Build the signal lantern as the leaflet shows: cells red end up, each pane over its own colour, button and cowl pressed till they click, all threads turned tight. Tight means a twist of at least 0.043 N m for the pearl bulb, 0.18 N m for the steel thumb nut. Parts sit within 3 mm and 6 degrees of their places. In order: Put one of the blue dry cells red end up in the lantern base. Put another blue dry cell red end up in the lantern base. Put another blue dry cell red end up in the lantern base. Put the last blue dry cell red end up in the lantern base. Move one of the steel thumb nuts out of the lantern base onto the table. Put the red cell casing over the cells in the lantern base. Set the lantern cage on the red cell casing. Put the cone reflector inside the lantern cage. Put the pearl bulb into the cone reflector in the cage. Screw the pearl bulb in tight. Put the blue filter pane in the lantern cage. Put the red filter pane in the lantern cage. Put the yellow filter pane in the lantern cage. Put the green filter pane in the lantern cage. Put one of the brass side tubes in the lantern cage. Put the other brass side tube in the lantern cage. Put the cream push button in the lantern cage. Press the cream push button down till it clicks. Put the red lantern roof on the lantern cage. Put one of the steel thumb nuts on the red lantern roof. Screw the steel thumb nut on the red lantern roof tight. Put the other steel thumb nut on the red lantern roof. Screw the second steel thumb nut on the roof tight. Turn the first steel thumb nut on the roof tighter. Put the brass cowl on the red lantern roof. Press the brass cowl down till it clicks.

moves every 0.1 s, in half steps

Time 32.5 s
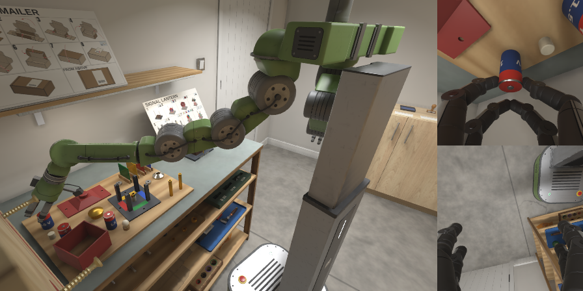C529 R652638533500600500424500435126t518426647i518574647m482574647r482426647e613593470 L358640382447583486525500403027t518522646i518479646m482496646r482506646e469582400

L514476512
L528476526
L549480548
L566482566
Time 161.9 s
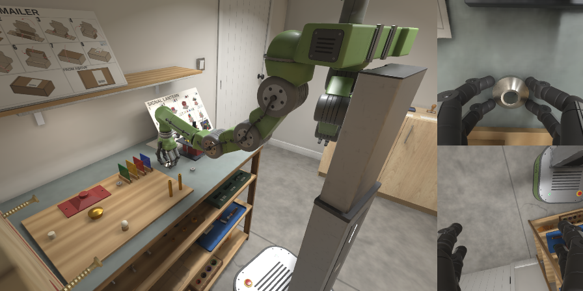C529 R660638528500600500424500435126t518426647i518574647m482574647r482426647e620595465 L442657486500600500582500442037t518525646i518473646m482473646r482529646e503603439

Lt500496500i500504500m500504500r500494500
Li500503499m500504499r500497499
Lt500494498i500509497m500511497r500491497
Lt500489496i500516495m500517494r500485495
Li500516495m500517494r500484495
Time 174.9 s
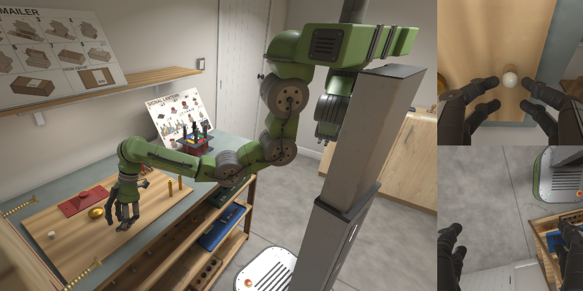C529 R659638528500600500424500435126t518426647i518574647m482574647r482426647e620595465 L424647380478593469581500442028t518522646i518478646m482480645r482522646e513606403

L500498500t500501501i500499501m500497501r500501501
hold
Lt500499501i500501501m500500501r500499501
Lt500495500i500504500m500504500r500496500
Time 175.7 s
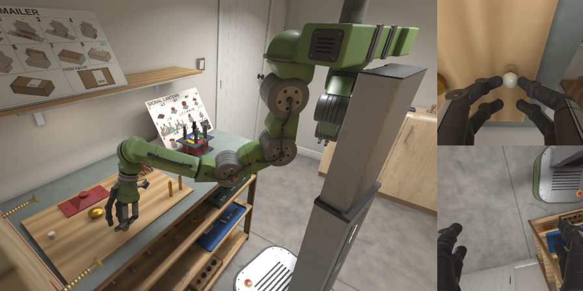C529 R659638528500600500424500435126t518426647i518574647m482574647r482426647e620595465 L424647380478593470581500442019t518517647i518482647m482484646r482516647e513606403

Lt500501500m500504500r500495500
Lm500504500r500495500
Lm500504500r500495500
Lm500504501r500495500
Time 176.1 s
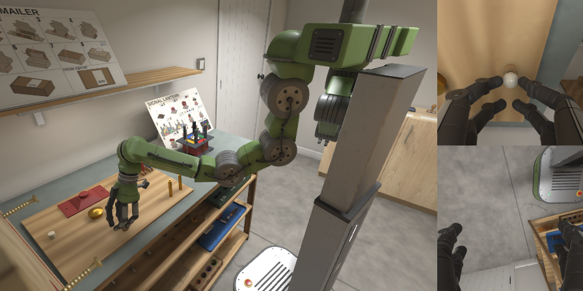C529 R659638528500600500424500435126t518426647i518574647m482574647r482426647e620595465 L424647380478593470581500442020t518518647i518482647m482488646r482510647e513606403

Lm500504501r500495500
Lm500505500r500495500
Lt500498499i500502499m500502499r500499499
Lt500491497i500511496m500510495r500491495
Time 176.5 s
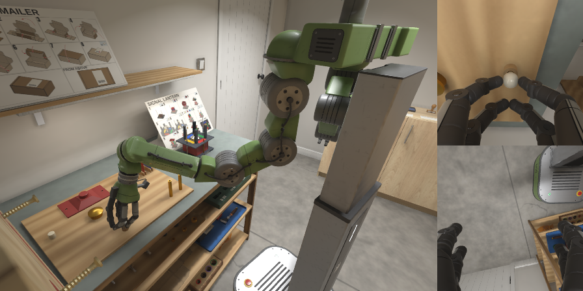C529 R659638528500600500424500435126t518426647i518574647m482574647r482426647e620595465 L424647380478593470581500442019t518518647i518483647m482492647r482506647e513606403

Lt500485494i500520492m500518490r500482490
Lt500482493i500525489m500523487r500477487
Lt500483493
Li500524489
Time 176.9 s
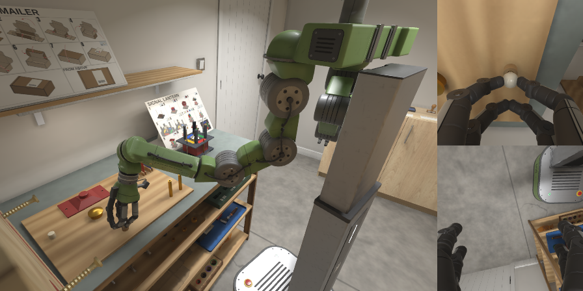C529 R659638528500600500424500435126t518426647i518574647m482574647r482426647e620595465 L424647380478593470581500442015t518515646i518485646m482494646r482504645e513606403

hold
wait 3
L504498502
hold
hold
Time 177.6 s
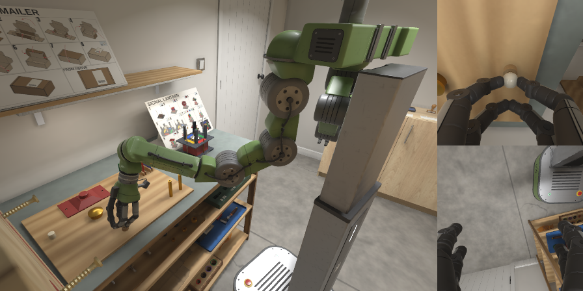C529 R659638528500600500424500435126t518426647i518574647m482574647r482426647e620595465 L424647380478593469581500442015t518515646i518485646m482494646r482504645e513606403

hold
L503490500
L504480502
L507472515500498500500
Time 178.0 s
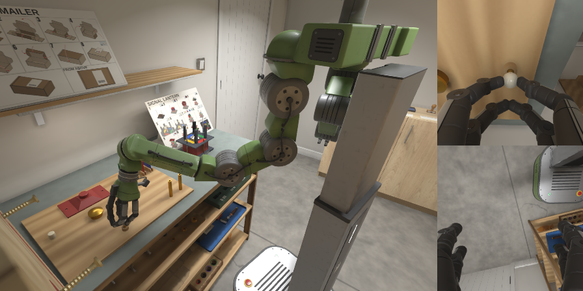C529 R659638528500600500424500435126t518426647i518574647m482574647r482426647e620595465 L424645381478593469581500442015t518515646i518485646m482494646r482504645e513606403

L514470535
L523470563500496500500
L532472587500496500500
L535472602500494500500
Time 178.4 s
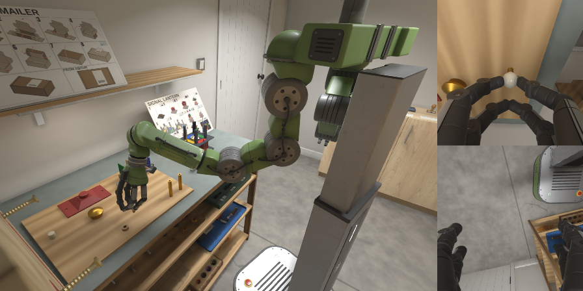C529 R659638528500600500424500435126t518426647i518574647m482574647r482426647e620595465 L429639395479593469583500444015t518515646i518485646m482494646r482504645e515605407

L538470605500494500500
L536470606500494500500
L536472606502494499500
L536472606502494499500
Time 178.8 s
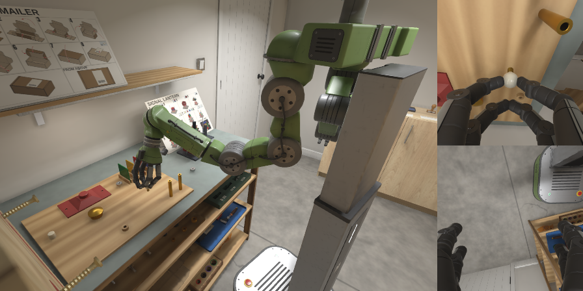C529 R659638528500600500424500435126t518426647i518574647m482574647r482426647e620595465 L437633417480592468585500448015t518515646i518485646m482494646r482504645e518602414

L538472605500494500500
L536472606500494500500
L536472606502494499500
L535472604502494499500
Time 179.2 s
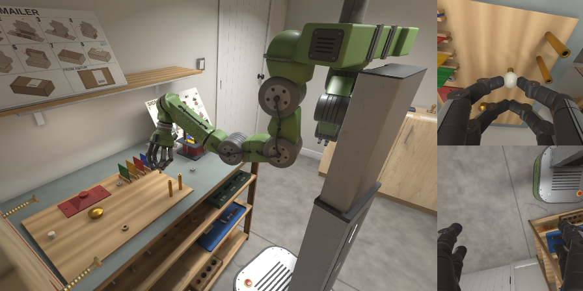C529 R659638528500600500424500435126t518426647i518574647m482574647r482426647e620595465 L444628439481592467587501451015t518515646i518485646m482494646r482504645e518597421

L535472604500494500500
L535472604500494500500
L536472606500494500500
L536474606498496501500
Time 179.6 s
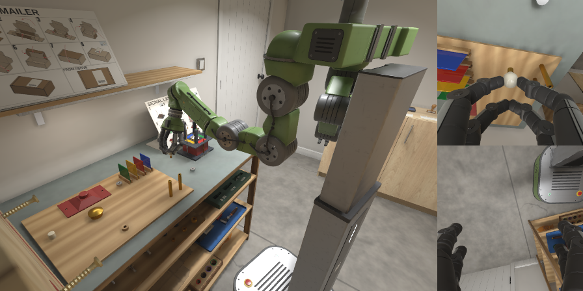C529 R659638528500600500424500435126t518426647i518574647m482574647r482426647e620595465 L452622461482592465589500455015t518515646i518485646m482494646r482504645e517589431

L535474607498496501500
L533474606498494501500
L532470604500494500500
L533466601500494500500
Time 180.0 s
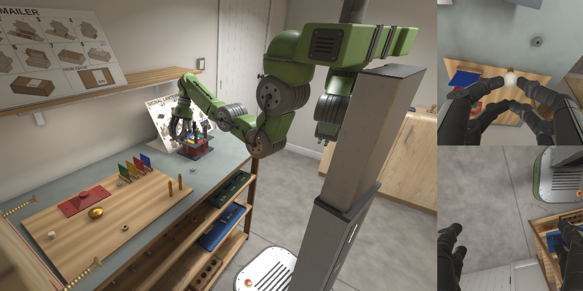C529 R659638528500600500424500435126t518426647i518574647m482574647r482426647e620595465 L458617483483591462591500459015t518515646i518485646m482494646r482504645e516577445

L534460600502494499500
Re500502500 L536456596506496498500e495430562
L538458592510498497500
L536478586510498497500
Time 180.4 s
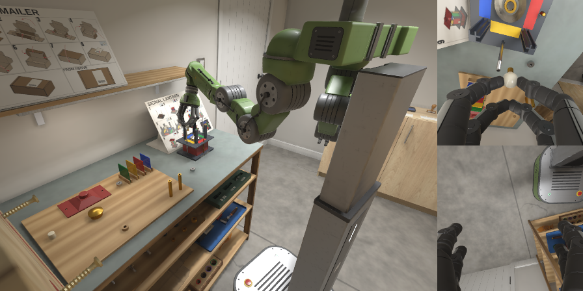C529 R659638528500600500424500435126t518426647i518574647m482574647r482426647e620595465 L466609503485592465592500462015t518515646i518485646m482494646r482504645e515563458

L533504578509498498500
L528528572504494499500
L523542566500492500500
L516546543498494501500
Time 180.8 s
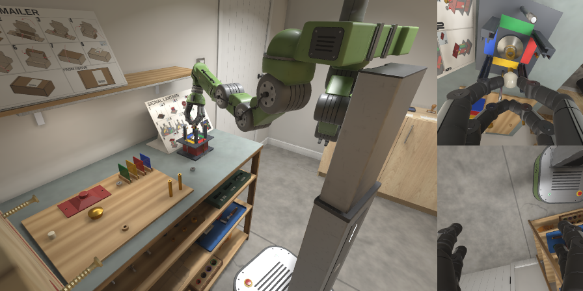C529 R660638528500600500424500435126t518426647i518574647m482574647r482426647e620595465 L472615518488593464594499466014t518515646i518485646m482494646r482504645e514564470

L507540520
L504524502
hold
L501500494
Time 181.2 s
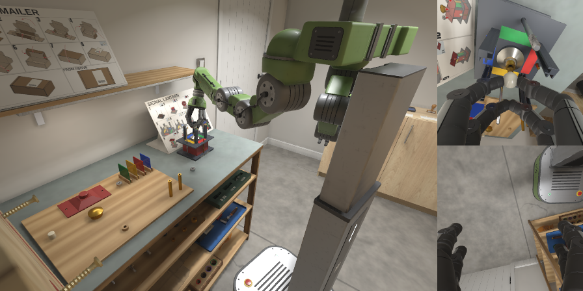C529 R660638528500600500424500435126t518426647i518574647m482574647r482426647e620595465 L473619519487593465594500466014t518515646i518485646m482494646r482504645e514568472

L499500496
hold
hold
hold
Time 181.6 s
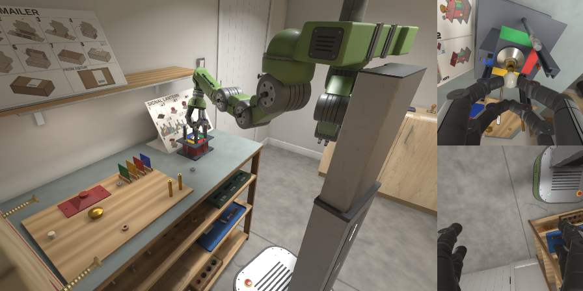C529 R660638528500600500424500435126t518426647i518574647m482574647r482426647e620595465 L472619519487593465594500466014t518515646i518485646m482494646r482504645e514569472

hold
L500498493
hold
hold
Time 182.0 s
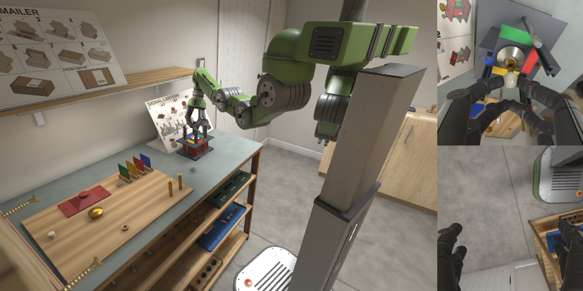C529 R660638528500600500424500435126t518426647i518574647m482574647r482426647e620595465 L472619519487593465594500466014t518515646i518485646m482494646r482504645e514569472

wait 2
L500502497
L500506497
L502510496
L502510496
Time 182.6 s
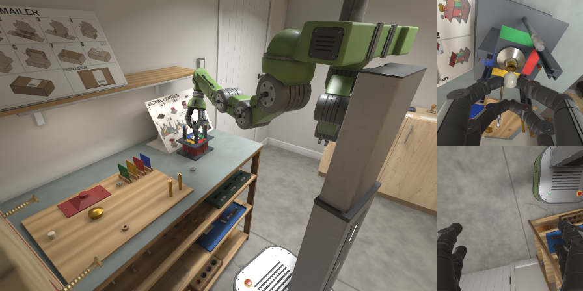C529 R660638528500600500424500435126t518426647i518574647m482574647r482426647e620595465 L472620519487593465594500466014t518515646i518485646m482494646r482504645e514570472

L500510497
L500508497
hold
hold
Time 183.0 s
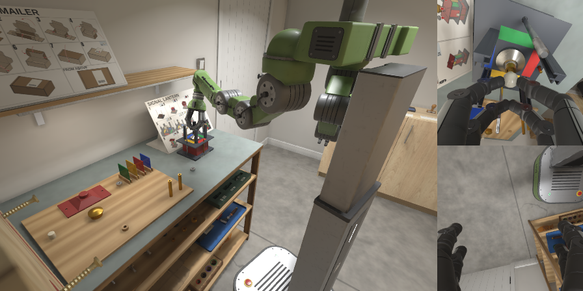C529 R660638528500600500424500435126t518426647i518574647m482574647r482426647e620595465 L472622519487593465594500466014t518515646i518485646m482494646r482504645e514571472

hold
hold
L500500497499502498500
L500500497499508498500
L498500497500524500500
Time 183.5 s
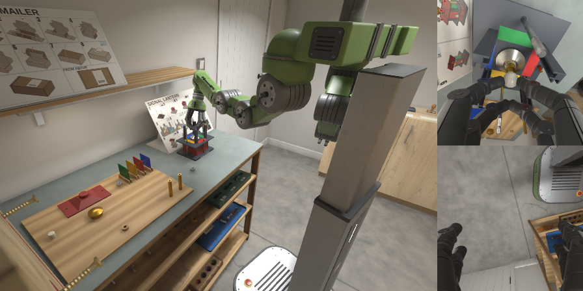C529 R660638528500600500424500435126t518426647i518574647m482574647r482426647e620595465 L472622519486593465593499462014t518515646i518485646m482494646r482504645e514571472

L498500497500540500500
L497500500500568500500
L496502501500590500500
L497500502500602500500
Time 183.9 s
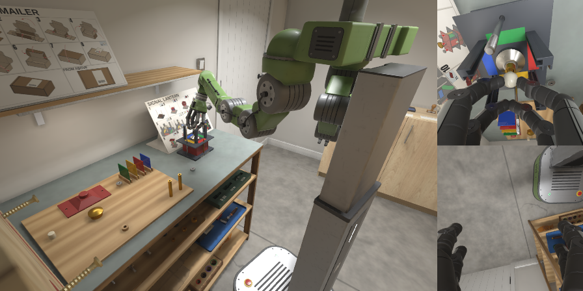C529 R660638528500600500424500435126t518426647i518574647m482574647r482426647e620595465 L471622520471593477562500422014t518515646i518485646m482494646r482504645e519578467

L495500504498606501500
L496500505498606501500
L499500506500606500500
L501502504500606500500
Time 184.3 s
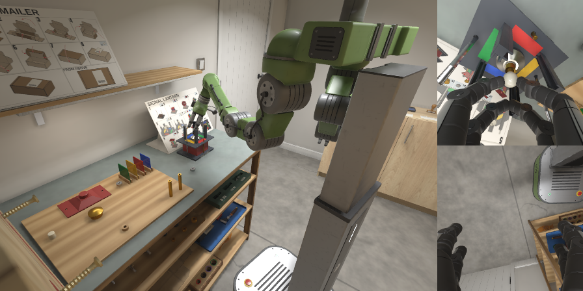C529 R660638528500600500424500435126t518426647i518574647m482574647r482426647e620595465 L470622523463593503492500400014t518515646i518485646m482494646r482504645e524589457

L501502504500604500500
L502500503500604500500
L505500504500604500500
L505500504500604500500
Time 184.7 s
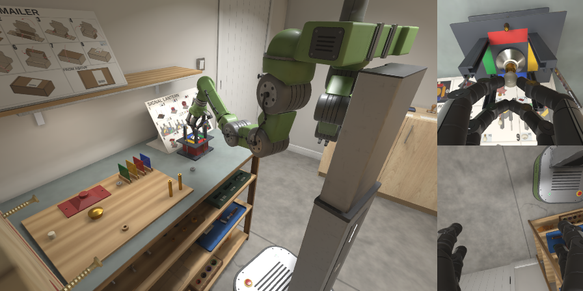C529 R660638528500600500424500435126t518426647i518574647m482574647r482426647e620595465 L471622525474593527427499432014t518515646i518485646m482494646r482504645e523595448

L506500501500602500500
L506500501500584500500
L504500499500562500500
L502500499500534500500
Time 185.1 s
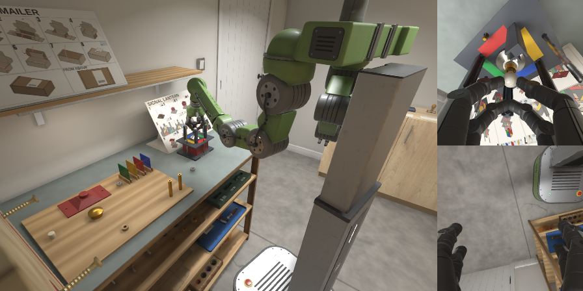C529 R660638528500600500424500435126t518426647i518574647m482574647r482426647e620595465 L473622526492593536402499479014t518515646i518485646m482494646r482504645e520594445

Le500478490
hold
L500500497
hold
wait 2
